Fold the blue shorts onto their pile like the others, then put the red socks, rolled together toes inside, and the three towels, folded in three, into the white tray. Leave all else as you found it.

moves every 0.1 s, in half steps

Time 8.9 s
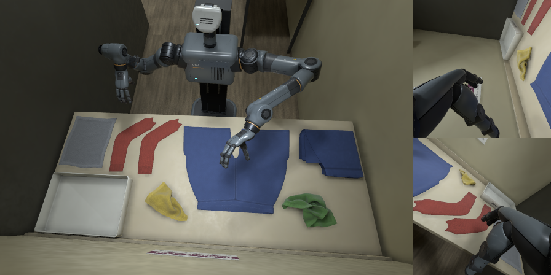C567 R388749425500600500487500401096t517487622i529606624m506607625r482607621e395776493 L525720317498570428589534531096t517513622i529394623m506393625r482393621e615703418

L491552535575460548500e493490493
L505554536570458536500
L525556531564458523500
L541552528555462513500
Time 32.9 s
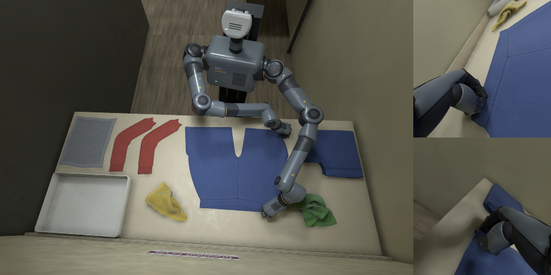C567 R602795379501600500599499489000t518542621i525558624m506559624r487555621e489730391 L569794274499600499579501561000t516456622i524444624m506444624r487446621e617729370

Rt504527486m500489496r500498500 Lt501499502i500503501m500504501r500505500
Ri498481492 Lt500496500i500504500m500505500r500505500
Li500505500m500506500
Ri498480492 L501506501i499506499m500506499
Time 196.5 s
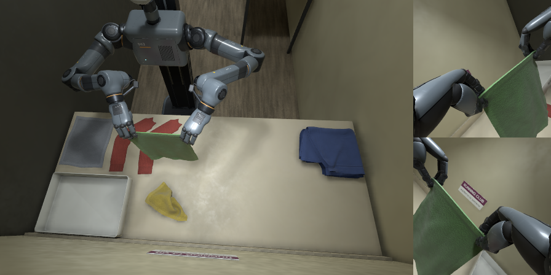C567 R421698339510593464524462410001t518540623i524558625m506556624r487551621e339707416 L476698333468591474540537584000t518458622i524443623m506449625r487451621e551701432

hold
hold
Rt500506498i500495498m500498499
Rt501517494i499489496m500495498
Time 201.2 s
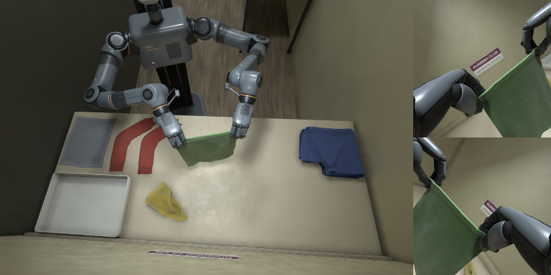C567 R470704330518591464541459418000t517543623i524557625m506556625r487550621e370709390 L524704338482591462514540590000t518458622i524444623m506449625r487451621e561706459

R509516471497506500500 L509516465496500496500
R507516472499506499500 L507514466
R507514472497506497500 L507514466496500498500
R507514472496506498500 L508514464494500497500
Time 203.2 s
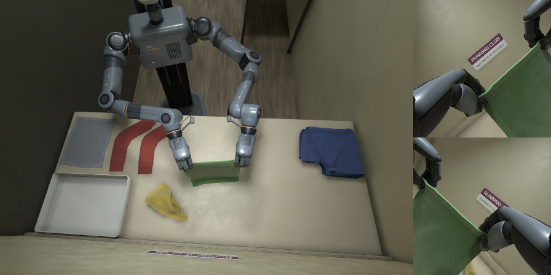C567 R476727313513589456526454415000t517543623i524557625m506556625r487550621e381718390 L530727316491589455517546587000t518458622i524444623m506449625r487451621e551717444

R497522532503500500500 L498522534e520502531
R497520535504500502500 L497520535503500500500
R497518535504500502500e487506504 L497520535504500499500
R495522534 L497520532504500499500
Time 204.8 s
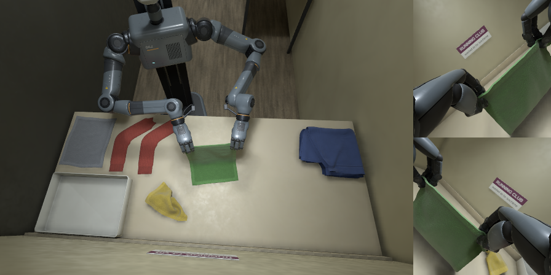C567 R474749340511592463527462412000t517543623i524557625m506556625r487550621e373731396 L528749343492592462518539590000t518458622i524444623m506449625r487451621e561723469

R499528528504500502500 L499526528504500499500
R499528528504500502500 L497526530506500500500
R497526530506500503500 L497528530507500499500
R496526528507500502500 L499528528507500499500
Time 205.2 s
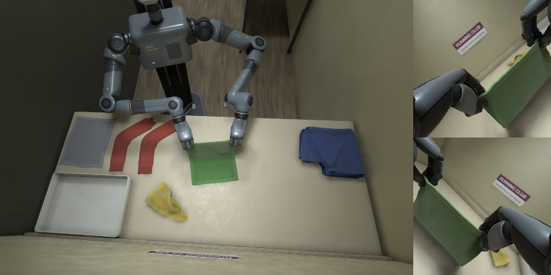C567 R474756347510594467527466410000t517543623i524557625m506556625r487550621e373734397 L528756350493594467518534592000t518459622i524444623m506449625r487451621e562723474

R499528528507500502500 L499528528507500499500
R499528528507500502500 L499528528507500499500
R497528527507500502500e498506504 L499528528507500499500
R499526528507500502500 L499528528507500499500
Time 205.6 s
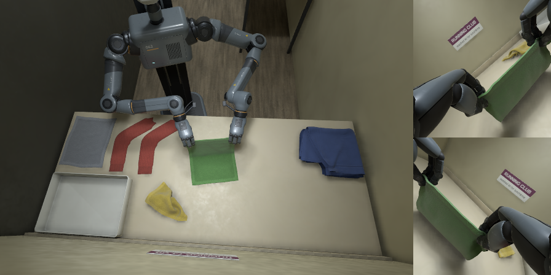C567 R474761353509595471527470409000t517543623i524557625m506556625r487550621e372737399 L528761355494595471518530594000t518459622i524444623m506449625r487451621e563723478

R499528528507500502500 L497528527507500499500
R499530528508500503500 L497528527507500499500
R497528527507500505500 L499528528507500499500
R497528527506500503500 L499528528506500497500
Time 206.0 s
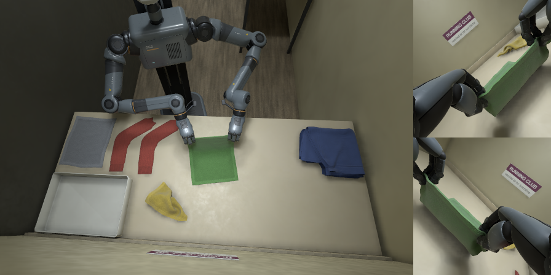C567 R473768360507597477528476407000t517543623i524557625m506556625r487550621e372739401 L528768362495597476519524595000t518459622i524444623m506449625r487451621e563723482

R497528527507500502500 L499528528506500497500
R499522523 L497522521507500499500
R499514514504500502500 L499516514
R498508507 L498508507
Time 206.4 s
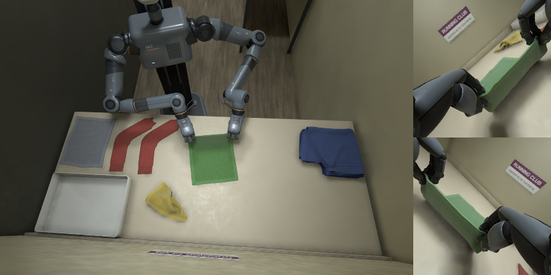C567 R473773364506598480528479406000t517543623i524557625m506556625r487550621e373742402 L527773367496598479519521596000t518459622i524444623m506449625r487451621e563723485

hold
hold
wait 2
R500502492503500500500 L502502493504500499500
R501504483506498500500 L502506487507500499500
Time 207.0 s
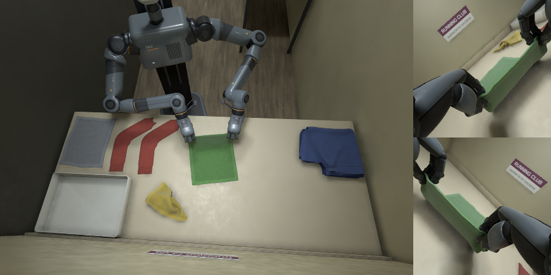C567 R473773364506598481528480406000t517543623i524557625m506556625r487550621e373742402 L527773366496598481519520596000t518459622i524444623m506449625r487451621e563723484

R500506476508498503500 L501508477509498498500
R499510469511498503500e505486490 L500510473511498498500
R502512466511496503500e505484490 L500510470514498498500
R502512466511496503500e508488490 L500512470514498498500
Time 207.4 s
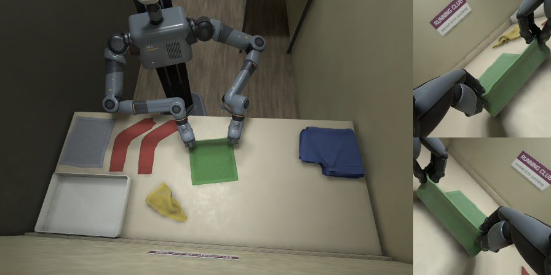C567 R473775358504599489531488406000t517543623i524557625m506556625r487550621e373739401 L527775361497599489518511598000t518459622i524444623m506449625r487451621e562725476

R500512467512498505500 L501514472513498496500
R502514469512498505500 L501514472513496496500
R503516470511498503500 L503514473513496496500
R502516469511498503500 L501516475511498498500
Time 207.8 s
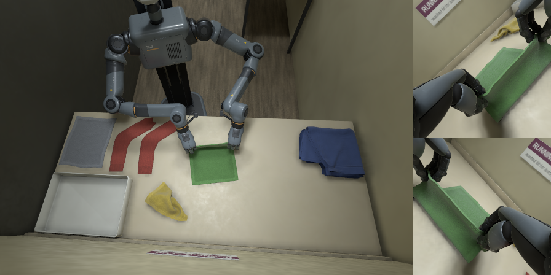C567 R473778352501600497532497405000t517543623i524557625m506556625r487550621e377738399 L527778356500600498516502599000t518459622i524444623m506449625r487451621e559727466

R500516467514498504500 L501516475511500498500
R500518470512500505500 L501518475514500498500
R500518470511500503500 L503520473514500498500
R500520470511500503500 L501520475511500498500
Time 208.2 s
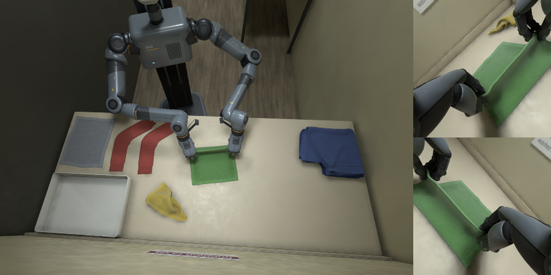C567 R474782345498600507533507406000t517543623i524557625m506556625r487550621e381736397 L527782351501600508516492598000t518459622i524444623m506449625r487451621e554728456

R501520472512500505500 L501520475511500498500
R501520472512500505500 L503520476513500496500
R501522472512500505500 L503522476513500496500
R500524473511500503500 L501522477511500498500
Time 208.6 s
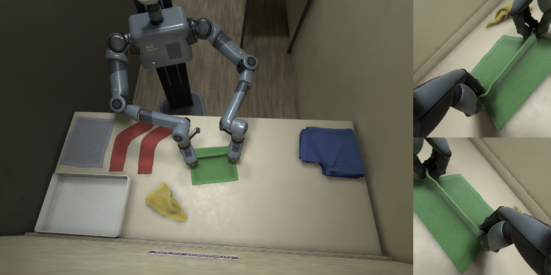C567 R474787339494598518532519407000t517543623i524557625m506556625r487550621e388734396 L528788345503598519515481597000t518459622i524444623m506449625r487451621e549729447

R500520479508500503500 L501518483509498498500
R499514487506500503500 L501512489507498499500
R499504493 L500506494
hold
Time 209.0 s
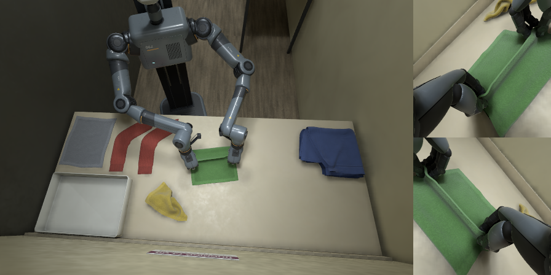C567 R474790336493597523532524408000t517543623i524557625m506556625r487550621e392733396 L528791342503597525515475596000t518459622i524444623m506449625r487451621e545729442

R499500501
hold
hold
Li499516493m500511494
Rt503521489i499486493m500495496r500505501 Lt502479490i499509496m500504496r500495501
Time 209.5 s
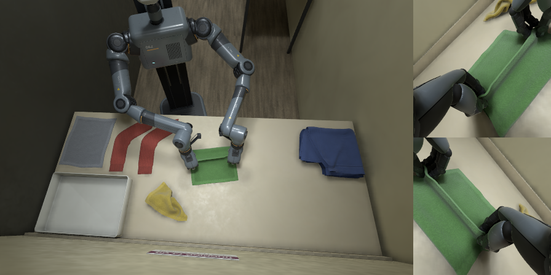C567 R474790336492597522532524408000t517543622i524557625m506556625r487550621e392733396 L528791342503597524515475596000t518459622i524444623m506449625r487451621e545729442

Rt501498498i500501498m500506499r499514501 Lt500501498i500496500m500491499r499486501
Rt500482501i501511500m500513500r498517500 Lt499516502i501487502m500482501r498483500
R497500500t500479502i501513500m500514501r499511499 Lt499520502i501486502m500485500
Rt500481502i501511501m500509501r499508499 Lt499518502i501489501m500488500r499491500
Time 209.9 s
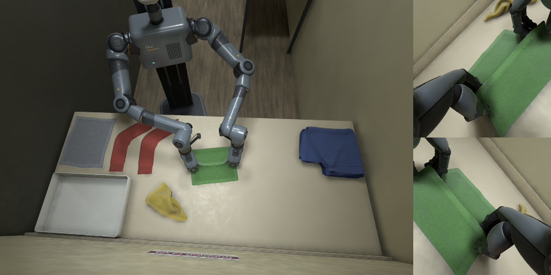C567 R473791336492597522532524408025t517527623i525568624m506569624r486566621e391733396 L528791342503597524514475596025t517473624i525431625m506433624r486434621e545729442

Rt500492500i500504500 L497498500t500507500i500496500m500495500
Rt500499500 Lt500501500
R503498500 L500500500i500501500
hold
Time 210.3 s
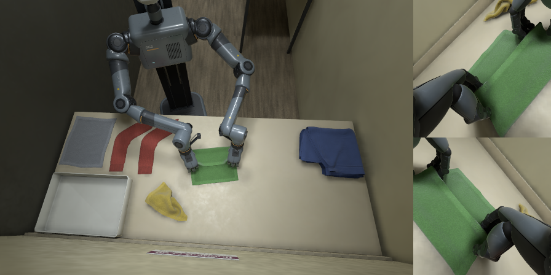C567 R474790336492597522532524408031t517523623i526570625m506571625r485570621e392733396 L528791342503597524515475596031t517477624i526430624m506429625r485430621e545729442

hold
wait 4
R502492496t500499500r500501500 L500490494t500501500i500499500r500499500
R502484490t500498500i500502500m500502500r500502500 L501480489t500502500i500498500m500499500r500498500
R501474483r500502500 L501470483r500498500
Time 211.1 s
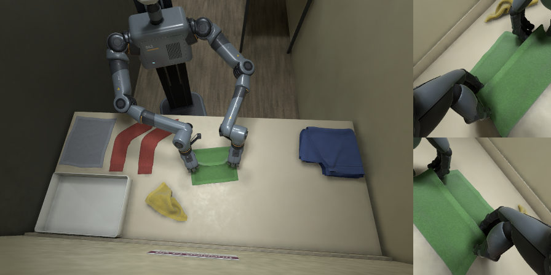C567 R474789335492597522532524408032t517523624i526571625m506571625r485571621e392732396 L528788341503597524515476596032t517477624i526429625m506429625r485429621e544728441

R500464479499500499500t500498500i500502500m500502500r500502500e503476489 L501464480t500502500i500498500m500498500r500498500
R498460477492500497500 L501460477492500500500
R494460478486500496500t500498500i500502500m500501500r500502500 L505460479484500501500t500502500i500498500m500498500r500498500
R494460481483500493500m500501500 L511458482481500503500i500499500e516488512
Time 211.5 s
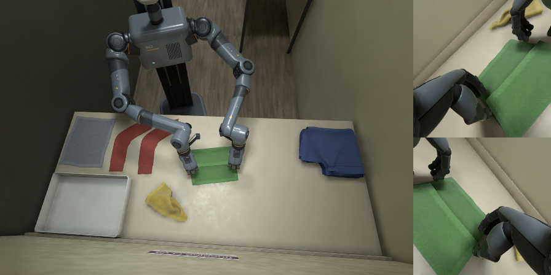C567 R473781330494598517532518407036t517521623i526573625m506573625r485573621e391729394 L528781336503598519515481597036t517479624i526427625m506427625r485427621e544726439

R494460481483500493500t500498500m500502500r500502500 L512460484481500503500t500502500i500499500m500498500r500498500e518486514
R493462480483500493500i500501500 L512462484480500502500i500499500
R491462478485498495500i500501500 L514464482483500502500
R490470482488500495500t500499500 L514470485486500502500t500501500i500499500
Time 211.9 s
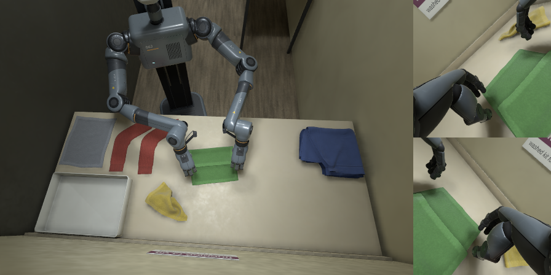C567 R472772325498600505533505406039t517519623i526574625m506575625r485575621e386728393 L531772332501600505515495599039t517481624i526426625m506425625r485425621e547724442

R493478490492500497500 L510478491490500501500
R496490496496500498500 L506490497
R499496499 L501496499
hold
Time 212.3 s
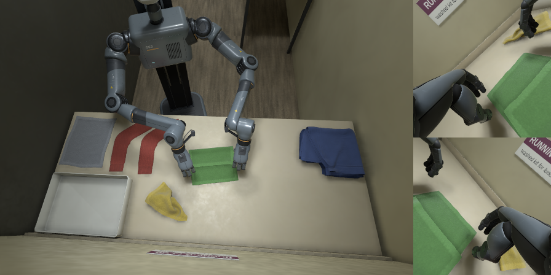C567 R471769323500600500533500406040t517519623i526575625m506575625r485575621e384727393 L533769330501600501515499599040t517481624i526425625m506425625r485425621e548723443

hold
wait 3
L497500500
hold
hold
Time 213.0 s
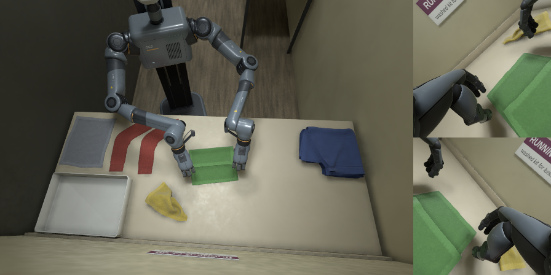C567 R471769323500600501533501406040t517519623i526575625m506575625r485575621e384727393 L532769330501600501515499599040t517481624i526425625m506425625r485425621e548723443

hold
R505504490499502499500 L498504489499498501500
R510510478497504500500r500499500 L497510476499496501500t500498500i500502500m500501500r500501500
R513520467499506501500t500505500i500498500m500498500 L495520461497494500500t500496500
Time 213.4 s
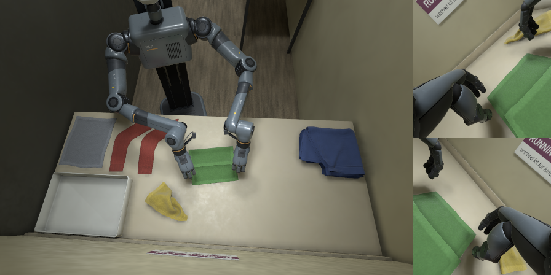C567 R472771320500600500531500405040t517519623i526575625m506575625r485574621e386727393 L532771326500600500513500599038t517481624i526426625m506426625r485426621e546724441

R515528460500510500500t500502500r500498500 L491528451497492500500t500498500m500503500r500502500
R515538463499512499500t500504500i500498500r500498500 L490538456497488500500t500496500i500502500m500502500
R513544467496512498500t501511498i499494499m500496499 L493542463497488500500t501491498i500505499m500503499
R510550478497508500500t500502500i500499500m500499500 L496550474t500501500i500501500m500501500
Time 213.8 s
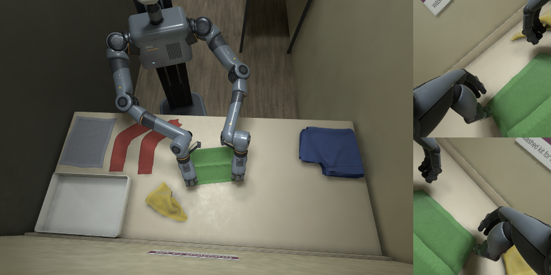C567 R475779312500600499524499403027t518527623i526570624m506571624r485572621e397728394 L530779317500600499506501600028t517474623i526430624m506429624r485427621e537726433

R508552488t499497500 L498552483t500503500
R505546493t499494501 L499546493499498499500
R500534497 L500534497m500499500
R499518501 L500518500
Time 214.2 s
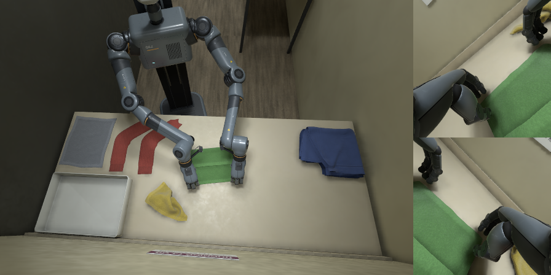C567 R476788311500600499523499403033t517522624i526572625m506572625r485572621e403730396 L530788316500600498505502600034t517478623i526428625m506428625r485427621e532729430

hold
R500498500
hold
R500500500
R500508500 L500508500
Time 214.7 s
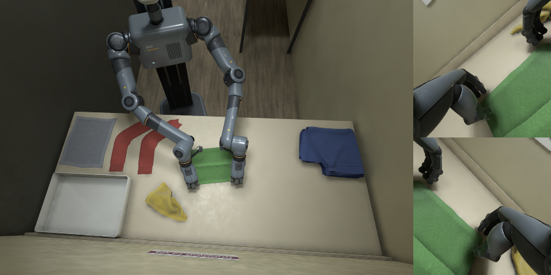C567 R476789311500600498523498403034t517522624i526572625m506572625r485572621e403730396 L529789316500600498505502600034t517478623i526428625m506428625r485427621e531729430

R500516500 L500516500
R500520500 L500520500
R500520500 L500518500
R499514501 L500514500
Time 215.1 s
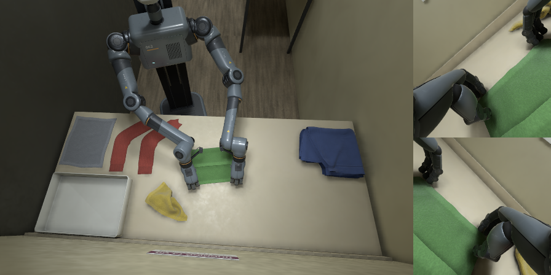C567 R476793311500600499523499403034t517522624i526572625m506572625r485572621e405731397 L530792316500600498505502600034t517478623i526428625m506428625r485427621e530730429

R500508500 L500508500
R499506499 L497506500
R500506500 L497506500
R500508500 L500508500
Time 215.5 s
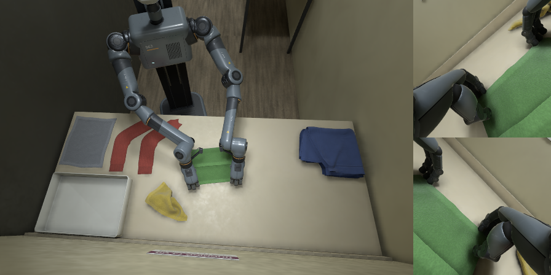C567 R476794311500600498523498403034t517522624i526572625m506572625r485572621e405732398 L529794316500600498505502600034t517478623i526428625m506428625r485427621e529731429

hold
Rt500499500 Lt500500501
R499508499 L501508499
Li500499500
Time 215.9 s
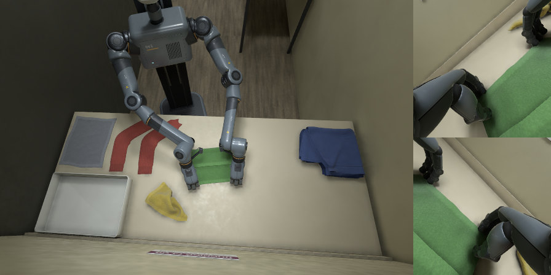C567 R476794311500600498523498403034t517522623i526572625m506572625r485572621e406732398 L529794316500600498505502600034t517478624i526428624m506428625r485427621e528731429

L500510500
hold
R500510500t500499500
hold
Lt501501500
Li500500501
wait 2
Rt501498501 L501510499504500502500t501501500m500501500
L501510499508500500500
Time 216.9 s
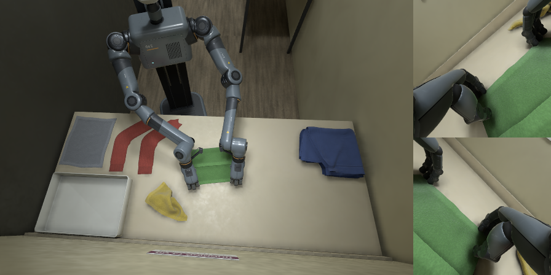C567 R476794311500600498523498403034t517522623i526572625m506572625r485572621e406732398 L529794316500600499505501600034t517478624i526428625m506428625r485427621e528730428

Ri500500501
L503510500i500499499
hold
Ri500501500 Lm500499500
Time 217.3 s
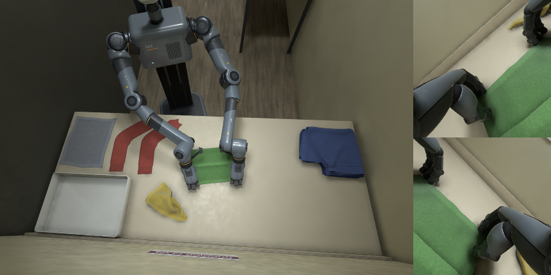C567 R476794311500600498523498403033t517522624i526572625m506572625r485572621e406732398 L529794315500600501505499600034t517479624i526428624m506429624r485427621e526729427

R500508500t500498500
L501510501t500500499
hold
Li500499501m500499501
Ri500501499 Lt500497500m500500501r500505500
Rt500497500 Lt500493500i500503500m500502500
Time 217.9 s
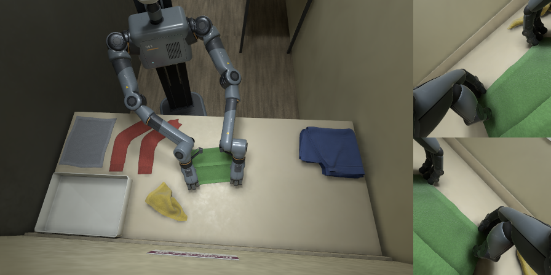C567 R476794311500600498523498403034t517522623i526572625m506572625r485572621e406732398 L529794315500600501505499600033t517478623i526428625m506428625r485430621e526730427

Rt500501500i500498500m500497500r500498500 Lt501486498i500506499m500504499
R501510501t500508499i500495500r501494500 L503510503t502478494i499513497m500507498r500503500
R500510503t502520496i499489498m500495499 L503510506t503473490i499516495m500509497r500503500
R498508504t503532489i499482495m500492497r500495500 L503510506t502478491i499514496m500509498r500504500
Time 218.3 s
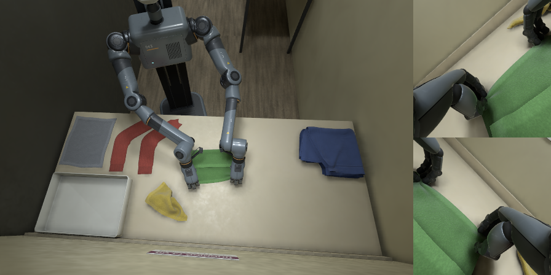C567 R476794311500600498523498403023t517529622i525567624m506569624r486568621e405732398 L529794316500600501505499600003t519457618i525439622m506435623r486434621e527730427

R498508504t504532487i498481494m500490497r500496500 L503508506t501485494i499511497m500507499r500504500
R498506504i499486495m500491497r500496500 L501508507t501487495i499511497m500506499r500504500
R496506504t503516492i499486495m500493498r500495500 L501510507t502486494i499512496m500507499r500505500
R496508504500500500500t503516492i499484495m500494499r500496500 L501510507t502485493i499513496m500508498r500505500
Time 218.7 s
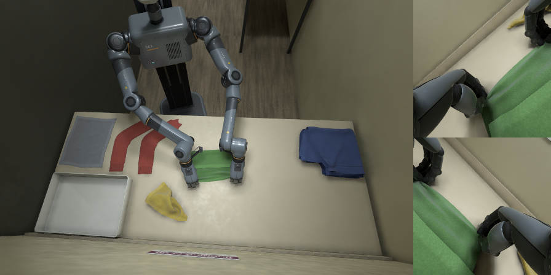C567 R476795312501600498523498403000t518546618i525561623m506561622r486562621e404733398 L529794317500600501505499600000t519453618i525442622m506439623r486439621e528730428

R496508504t503517492m500494499r500496500 L502510509t502485492i499514495m500509497r500504500
R496508504t503518491i499482493m500493498r500497500 L504512507500500500500t502482491i499515494m500510497r500503500
R496510504t503519491m500492498r500497500 L504512507i499515494r500503500
R497510506t503520490i498481493r500497500 L504512507t502481490i499516494m500510496
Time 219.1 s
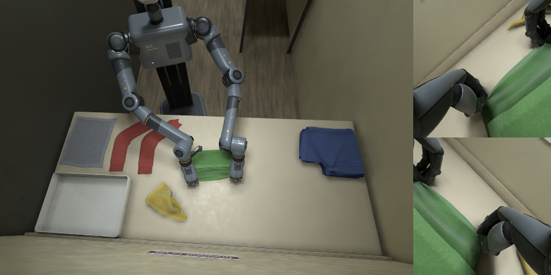C567 R475794313501600497524497403000t518546618i525560623m506559623r486558621e402734398 L529794317500600500505500600000t519452618i524443623m506440624r487443621e530731430

Rm500492497 L505512509t502481490m500511496r500502500
Rt503520489i498480492m500491496r500498500 Lt503480489i499517493r500502500
R499512501t503521489i498480492m500491497r500498500 Lm500512496
Lt503479488i499517492m500512495r500502499
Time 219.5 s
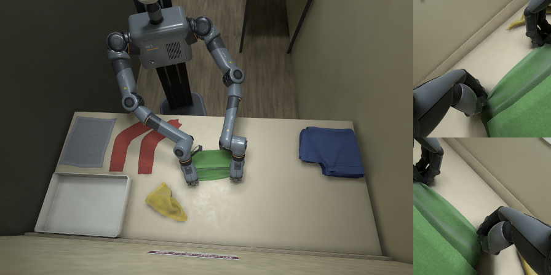C567 R476794313501600497523497403000t518546619i525559624m506559624r487555621e402734398 L529794318500600499505501600000t519452619i524444623m506441625r487446621e531732431

R497512500501500501500i498480492 Li499518492
R497512500t503522488i498479491m500490496r500499500
Rt504523488r500499500 Lr500501500
Rm500490496 Lt503478488m500512495
Ri498479491r500499500
R497510500i498478491m500489496r500499500
R497506500 L505508506r500501500
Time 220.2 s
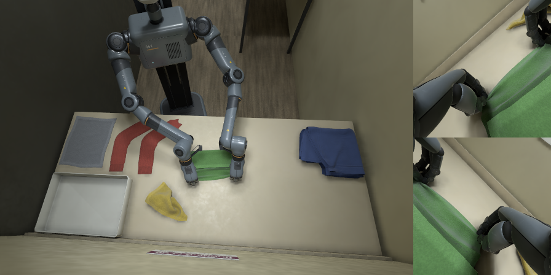C567 R475794314501600497524497403000t518546620i525559625m506558624r487553621e401734398 L529794318500600499505501600000t518452619i524444624m506442625r487447621e531731431

R497500503501502501500t504524487m500489495r500499500 L505502506500500500500
R497490506i498478490m500489495r500499500 L505494509499498501500i498519492
R497478508499500501500t504525486 L502486514496498501500t503478487m500512494
R495472512494500500500i498477490m500489495r500499500 L499480517492500500500
